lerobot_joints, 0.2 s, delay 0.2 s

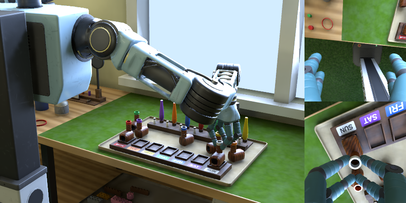R joints -13 65 5 106 -116 89 128, 373 -444 868, -1 1 -100, 44 90 0, 13, tips 19 -15 130, 19 14 130, -19 7 127, -19 -7 127. L joints 94 62 -76 136 -76 101 -14, 323 181 1087, 0 0 -100, 0 -100 0, 112, tips 19 66 131, 19 -66 131, -19 -66 131, -19 66 131. Torso joints 739. Base. Camera -828 -816 1439, 84 43 -33, 46 -89 -1
{"right_j1.pos": -12.8, "right_j2.pos": 64.8, "right_j3.pos": 5.0, "right_j4.pos": 105.9, "right_j5.pos": -115.5, "right_j6.pos": 89.2, "right_j7.pos": 128.4, "right_grip.pos": 11, "right_thumb_x.pos": 18.6, "right_thumb_y.pos": -14.6, "right_thumb_z.pos": 130.5, "right_index_x.pos": 18.6, "right_index_y.pos": 14.3, "right_index_z.pos": 130.5, "right_middle_x.pos": -18.6, "right_middle_y.pos": 6.7, "right_middle_z.pos": 127.4, "right_ring_x.pos": -18.6, "right_ring_y.pos": -6.7, "right_ring_z.pos": 127.4, "left_j1.pos": 94.2, "left_j2.pos": 61.5, "left_j3.pos": -76.1, "left_j4.pos": 136.2, "left_j5.pos": -75.7, "left_j6.pos": 100.6, "left_j7.pos": -13.7, "left_grip.pos": 100, "left_thumb_x.pos": 18.6, "left_thumb_y.pos": 66.1, "left_thumb_z.pos": 131.0, "left_index_x.pos": 18.6, "left_index_y.pos": -66.1, "left_index_z.pos": 131.1, "left_middle_x.pos": -18.6, "left_middle_y.pos": -66.1, "left_middle_z.pos": 131.1, "left_ring_x.pos": -18.6, "left_ring_y.pos": 66.1, "left_ring_z.pos": 131.0, "t1.pos": 738.9, "forward.pos": 0.0, "left.pos": 0.0, "turn_left.pos": 0.0}

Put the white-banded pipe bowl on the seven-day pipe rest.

{"right_j1.pos": -12.8, "right_j2.pos": 64.5, "right_j3.pos": 4.5, "right_j4.pos": 105.5, "right_j5.pos": -116.0, "right_j6.pos": 88.6, "right_j7.pos": 128.2, "right_grip.pos": 1, "right_thumb_x.pos": 18.6, "right_thumb_y.pos": -11.6, "right_thumb_z.pos": 129.5, "right_index_x.pos": 18.6, "right_index_y.pos": 8.3, "right_index_z.pos": 128.5, "right_middle_x.pos": -18.6, "right_middle_y.pos": 5.7, "right_middle_z.pos": 127.4, "right_ring_x.pos": -18.6, "right_ring_y.pos": -5.7, "right_ring_z.pos": 127.4, "left_j1.pos": 94.2, "left_j2.pos": 61.5, "left_j3.pos": -76.1, "left_j4.pos": 136.2, "left_j5.pos": -75.7, "left_j6.pos": 100.6, "left_j7.pos": -13.7, "left_grip.pos": 100, "left_thumb_x.pos": 18.6, "left_thumb_y.pos": 66.1, "left_thumb_z.pos": 131.0, "left_index_x.pos": 18.6, "left_index_y.pos": -66.1, "left_index_z.pos": 131.1, "left_middle_x.pos": -18.6, "left_middle_y.pos": -66.1, "left_middle_z.pos": 131.1, "left_ring_x.pos": -18.6, "left_ring_y.pos": 66.1, "left_ring_z.pos": 131.0, "t1.pos": 739.0, "forward.pos": 0.0, "left.pos": 0.0, "turn_left.pos": 0.0}
